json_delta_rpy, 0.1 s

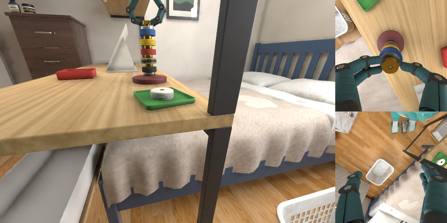R 335 -161 363, 0 0 -100, 0 100 0, 126, tips 0 -75 146, 12 74 147, -12 74 147. L 602 436 199, -1 0 -100, -38 93 1, 35, tips 0 27 129, 12 -25 130, -12 -25 131. Base. Head 34 23. Camera 167 52 107, 76 52 -39, 56 -83 0

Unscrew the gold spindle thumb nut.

{"left": {"position": {"x": -0.1, "y": 0.0, "z": -0.7}, "rotation": {"roll": 0.0, "pitch": 0.5, "yaw": -13.0}}}
